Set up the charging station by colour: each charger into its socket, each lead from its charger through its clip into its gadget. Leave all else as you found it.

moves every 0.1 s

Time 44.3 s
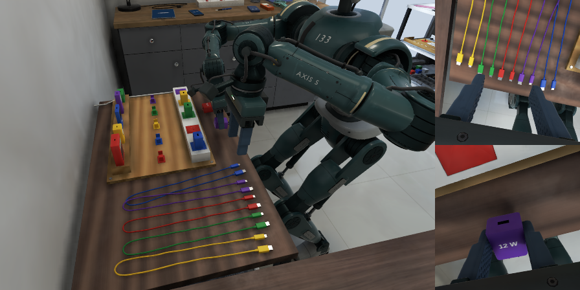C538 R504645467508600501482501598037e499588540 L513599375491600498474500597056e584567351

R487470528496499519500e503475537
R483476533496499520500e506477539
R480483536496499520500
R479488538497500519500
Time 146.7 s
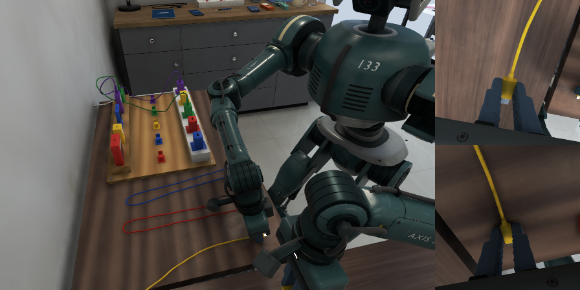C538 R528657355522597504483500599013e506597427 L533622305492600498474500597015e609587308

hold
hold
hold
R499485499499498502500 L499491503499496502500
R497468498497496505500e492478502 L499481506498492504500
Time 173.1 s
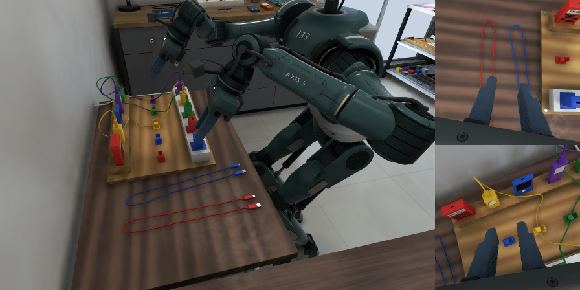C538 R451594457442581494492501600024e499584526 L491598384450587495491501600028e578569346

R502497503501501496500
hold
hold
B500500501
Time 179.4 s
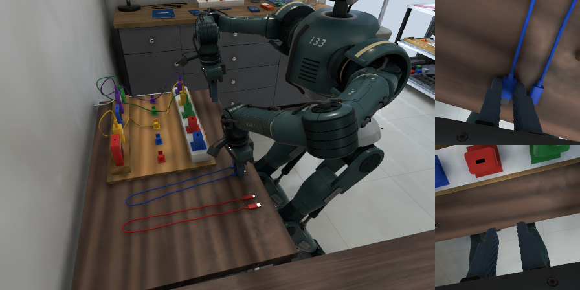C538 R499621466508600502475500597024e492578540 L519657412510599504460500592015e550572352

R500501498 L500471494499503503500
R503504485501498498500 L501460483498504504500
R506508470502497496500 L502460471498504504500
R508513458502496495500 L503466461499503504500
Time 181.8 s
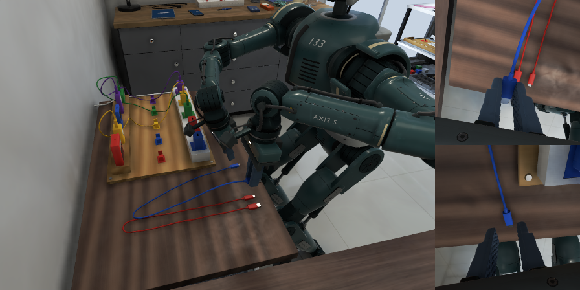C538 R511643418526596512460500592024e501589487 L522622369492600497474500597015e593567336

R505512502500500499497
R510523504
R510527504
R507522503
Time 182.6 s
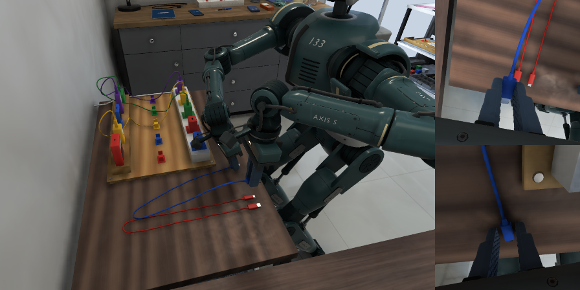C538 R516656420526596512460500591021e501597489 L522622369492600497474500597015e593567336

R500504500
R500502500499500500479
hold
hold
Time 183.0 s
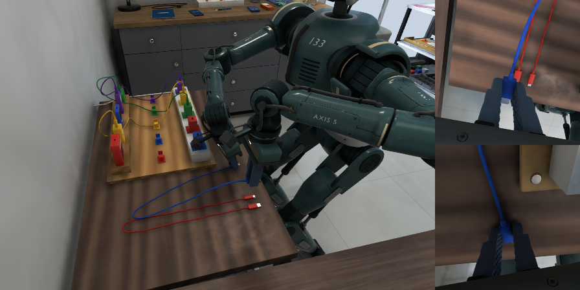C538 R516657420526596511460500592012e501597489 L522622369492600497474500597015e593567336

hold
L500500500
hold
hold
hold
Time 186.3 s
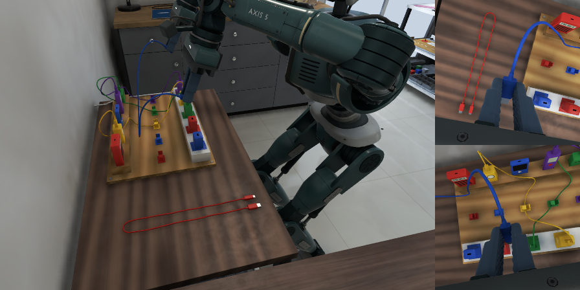C538 R464579467455588486470500595011e496558544 L483581394467594490470500595015e561541356

B500497497
B500489491
B500480484
B500474479
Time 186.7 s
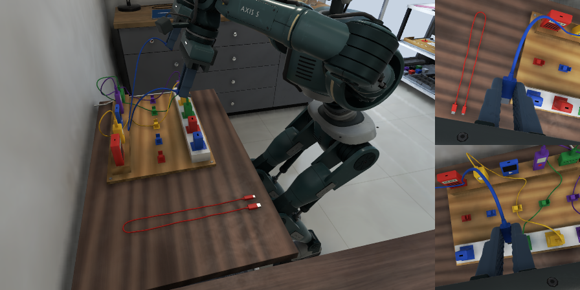C538 R462579476455588487473500596011e497558550 L480582403467594491473500596015e557541360

B500472477
B500474479
B500480484
B500489491
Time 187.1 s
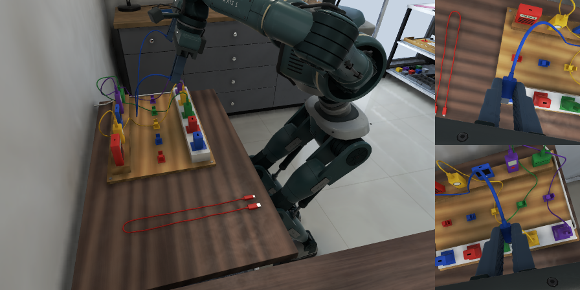C538 R460579492454588489478500598011e499558567 L474581418467594492478500598015e548541373

hold
hold
hold
hold
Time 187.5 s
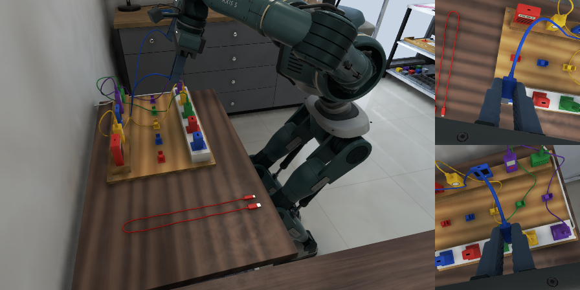C538 R460579493454588490478500598011e499558568 L473581419467594493479500598015e547541374

hold
hold
hold
hold
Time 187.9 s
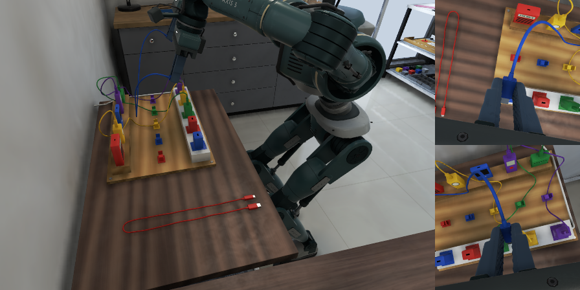C538 R460579493454588490478500598011e499558568 L473581419467594493479500598015e547541374

hold
hold
hold
hold
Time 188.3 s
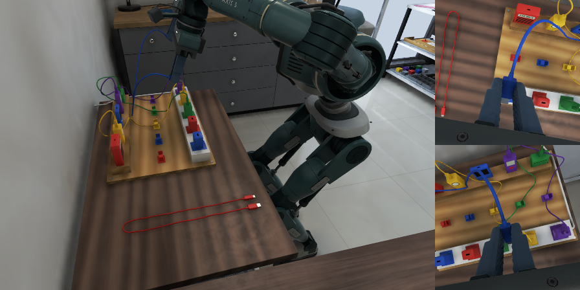C538 R460579493454588490478500598011e499558568 L473582419467594493479500598015e547541374

hold
hold
hold
hold
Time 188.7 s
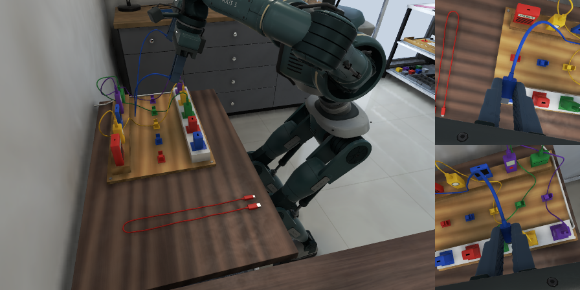C538 R460579493454588490478500598011e499558568 L473582419467594493479500598015e547541374

R492500511499499505500 L496512509501500496500
R483500523498499511500 L491524519502499493500
R476501533497499513500 L487534527502499491500
R474500536497499513500 L486536529502499491500
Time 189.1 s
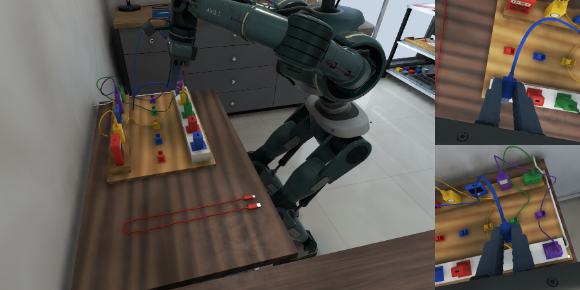C538 R453579503442581486477500597011e503562576 L469592427477597495478500597015e540544379

R473500537497499513500 L485538530502499491500e470512527
R473500536497499513500 L485538530502499491500e472513529
R478500531497498513500 L485539530502500492500e473517530
R483500523498499512500 L486539530502500492500e474521531
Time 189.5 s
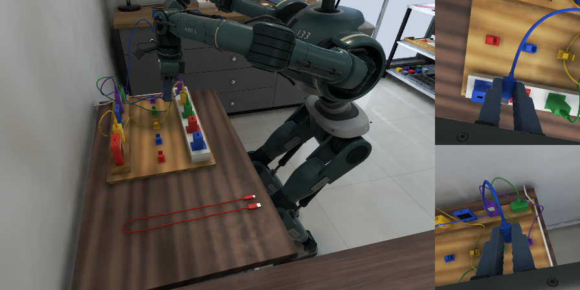C538 R442579517429568481475500597011e510568590 L463608440489599497477500597015e527550391

R491500512499499508500 L486539529502499491500e475524533
L487540526502499491500e478526532
R500500500 L489544522503499492500e481529529
L492546517503499492500e484532526
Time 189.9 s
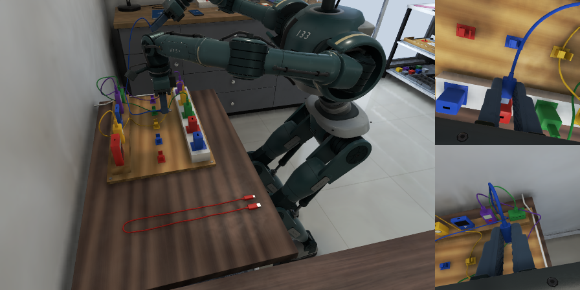C538 R441579519426564480474500597011e513570593 L458626450503600501475500597015e517561405

L494548511502499491500e488533525
L497548507502499492500
L499541503501500495500
L499531500501500497500
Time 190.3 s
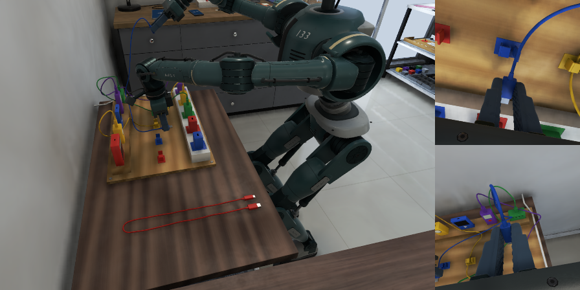C538 R441579519426564480474500597011e513570593 L457643453513599503475500597015e513574413

L499516500
L500505500500500500500
hold
hold
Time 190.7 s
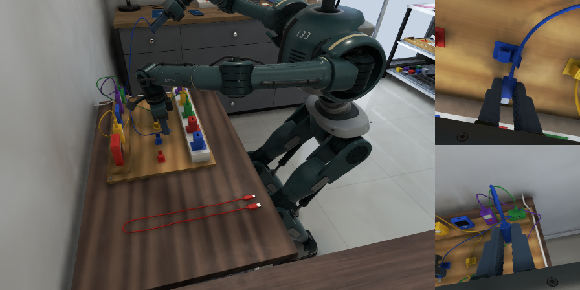C538 R441579519426564480474500597011e513570593 L457647452514599504475500597015e513577414

L500500500
hold
hold
L501505500
L502509501501500499500
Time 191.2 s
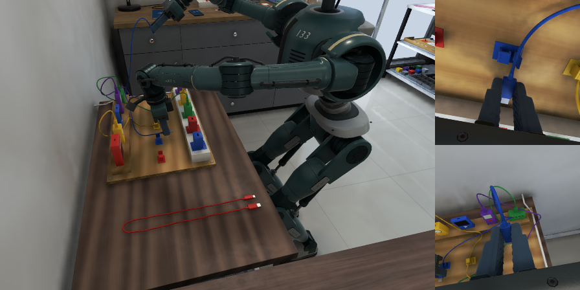C538 R441579519426564480474500597011e513570593 L457648453514599504475500597015e513578414

L501512500
L500511500
L500511500
L500509499
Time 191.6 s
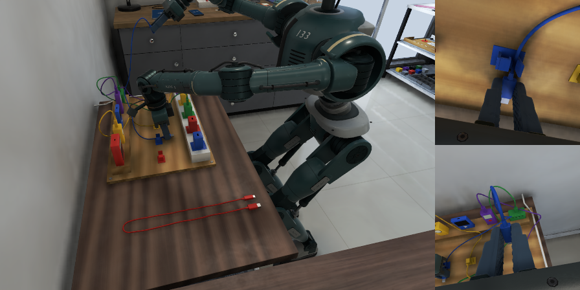C538 R441579519426564480474500597011e513570593 L457653453514599505474499597015e513581415

L500506499
L501503499
L501501497
L502500494
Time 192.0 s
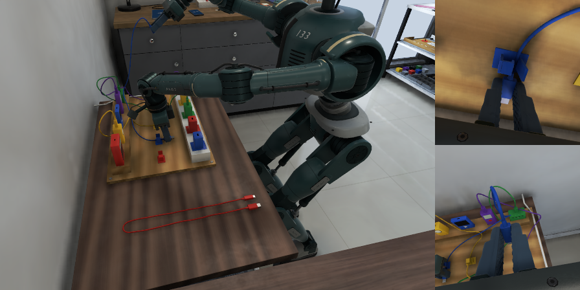C538 R441579519426564480474500597011e513570593 L457654452514599505475499597015e513582414

L502500492
L502499493
L501497496e500495497
L501495499e500492499
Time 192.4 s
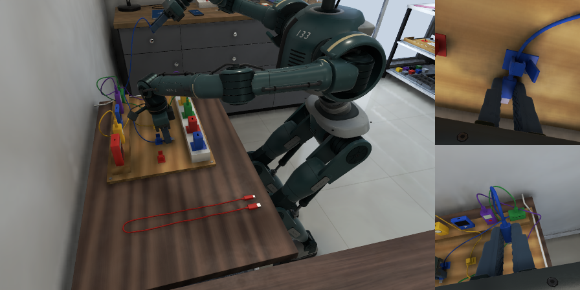C538 R441579519426564480474500597011e513570593 L458653449514599505474499597015e514581411

L502493502e499493499
L503493502
L503496501
hold
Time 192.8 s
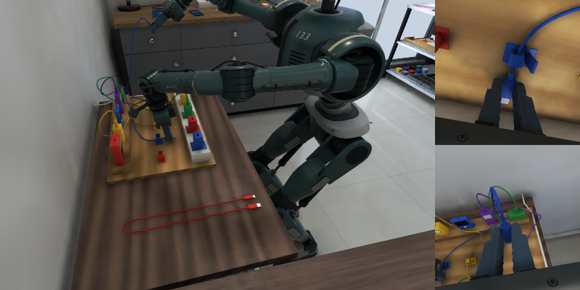C538 R441579519426564480474500597011e513570593 L459651450514599505474499597015e514578410

hold
hold
R497503494499500502500 L501492500499500505500
R494506488499500503500 L503486499497500510500
R492508483499500504500 L504480498496499515500
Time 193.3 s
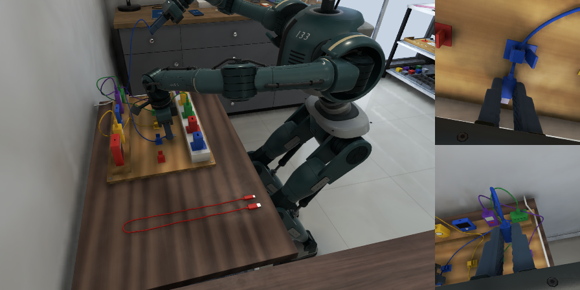C538 R439581516425563480474500597011e512571592 L460649450509600503475500597015e515575407

R491508482499500504500 L504475498496499519500
R490509482499500504500 L505476497495500520500
R489509482499500504500 L507480496495500519500
R490510481499500504500e491502489 L508481495495500519500
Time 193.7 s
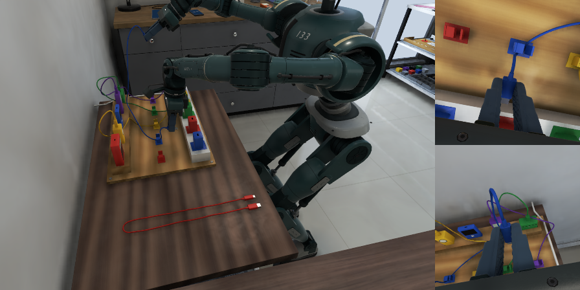C538 R435584509421558479474500597011e507573587 L462640449481598495474500597015e520563398

R490510481499500504500 L509481493495500519500
R490508481499500505500 L509481492496500518500
R490510482499500504500 L510483492496500518500
R490509482499500504500 L511484490495500519500e511482492
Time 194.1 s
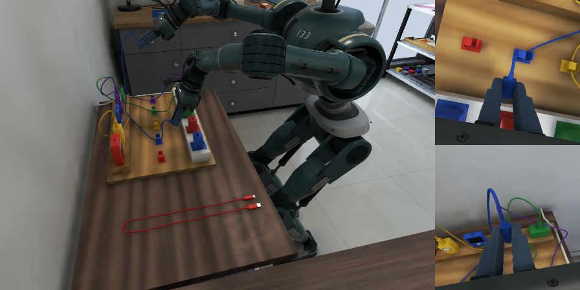C538 R431588500418553478474500597011e503574581 L466632445456589489474499597015e525554392

R490509482499500504500 L511485489494500519500e510484493
R490509481499500504500 L511486488495500519500e509489494
R490509481499500504500 L511487488495499518500e507494493
R490509481499500504500 L512487487495499519500e505497494
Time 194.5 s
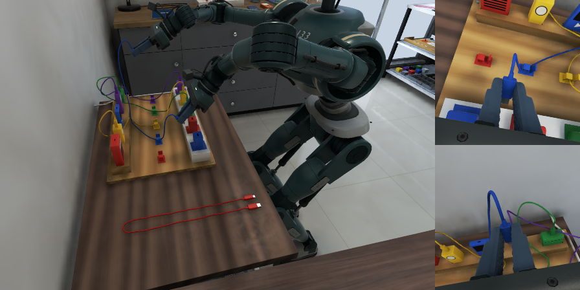C538 R427592493415548477474500597011e500577575 L471626441433572483474500597015e529549389

R491509482499500504500 L513488487495500519500
R492508485499500504500 L513489487495500519500
R494505488499500504500 L514490487495500519500e498513495
R497503494 L516494488495500519500e495523494
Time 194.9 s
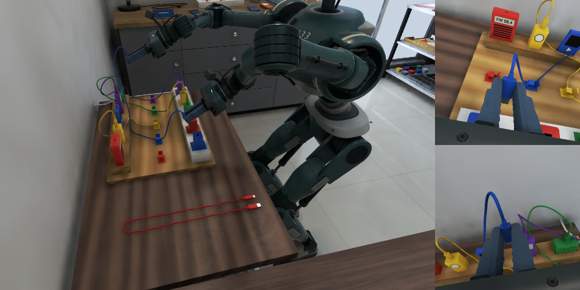C538 R424595486413543477474500597011e497580569 L477621435416550478474500597015e530551386

L517500489495500519500
L515507493495500519500e485531508
L513512498495500520500e482543510
L509514500495500520500e485552509
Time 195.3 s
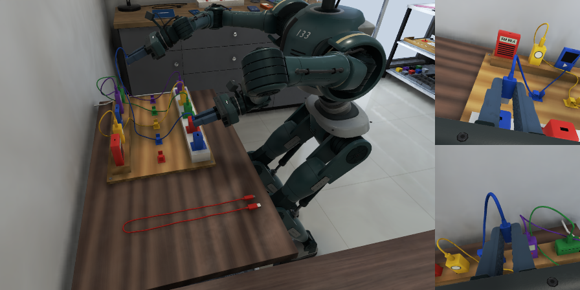C538 R424595485412542477474500597011e497580569 L483623432407527475475500597015e524564388

L506511501496500518500e495558498
L504506501497500512500e502541494
Le503519495
hold
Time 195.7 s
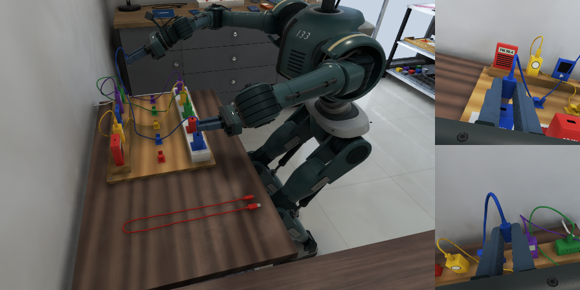C538 R424595485412542477474500597011e497580569 L485627433404506474474500597015e523581387

hold
hold
L499504499501500499500
L499508499e504511496
